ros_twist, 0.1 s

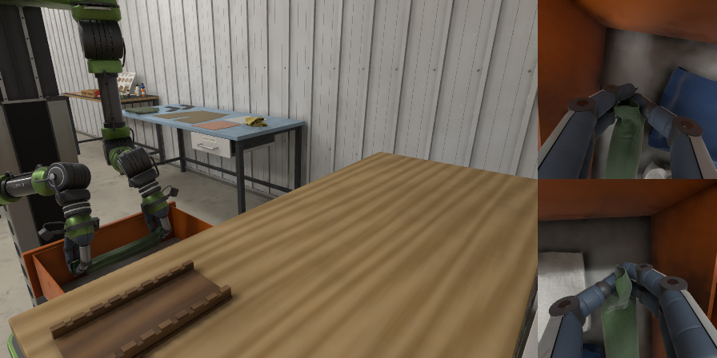R 418 -73 774, -18 -16 -97, -98 -3 19, 0, tips 0 -13 145, 12 0 147, -12 2 147. L 421 164 775, -20 13 -97, 98 9 -19, 0, tips 0 10 145, 12 0 147, -12 -3 147. Base. Camera 1297 -278 1279, -64 69 -34, 73 68 -1

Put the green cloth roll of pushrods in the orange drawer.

right_twist: {linear: {x: 0.000, y: 0.000, z: -0.011}, angular: {x: 0.00, y: 0.00, z: 0.00}}
right_gripper: {position: 0.000}
right_thumb: {thumb_x: 0.000, thumb_y: 0.000, thumb_z: 0.000}
right_index: {index_x: 0.000, index_y: 0.000, index_z: 0.000}
right_middle: {middle_x: 0.000, middle_y: 0.000, middle_z: 0.000}
left_twist: {linear: {x: 0.000, y: 0.000, z: -0.011}, angular: {x: 0.00, y: 0.00, z: 0.00}}
left_gripper: {position: 0.000}
left_thumb: {thumb_x: 0.000, thumb_y: 0.000, thumb_z: 0.000}
left_index: {index_x: 0.000, index_y: 0.000, index_z: 0.000}
left_middle: {middle_x: 0.000, middle_y: 0.000, middle_z: 0.000}
cmd_vel: {linear: {x: 0.000, y: 0.000}, angular: {z: 0.00}}
